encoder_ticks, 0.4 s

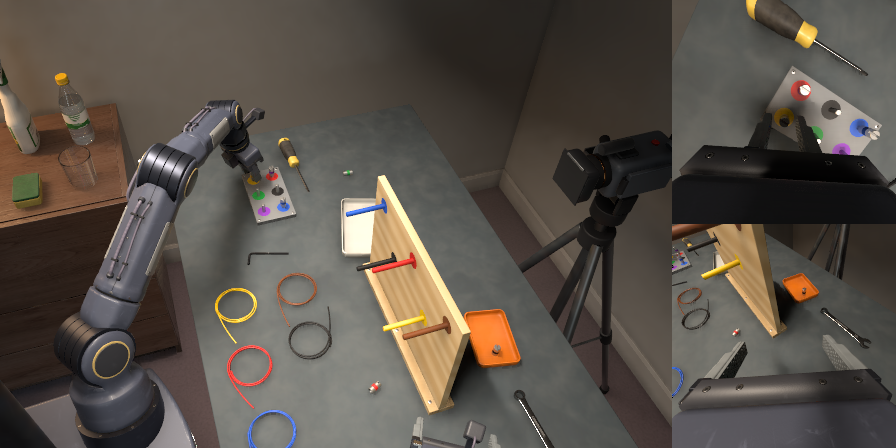R joints 1 26 -10 90 45 48 84, 590 -175 154, 46 64 -62, 81 -58 0, 110. L joints 27 43 -41 55 25 61 142, 476 660 41, 23 10 -97, 40 -92 0, 34. Torso joints 465. Base. Camera 244 -472 1123, 26 61 -75, 93 -37 2
2063,2348,1936,3067,2564,2589,3009,110,2358,2535,1587,2677,2337,2736,3660,34,465,0,0,2048

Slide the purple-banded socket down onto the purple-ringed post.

2063,2348,1936,3068,2564,2589,3008,110,2347,2521,1579,2682,2330,2740,3669,34,465,0,0,2048
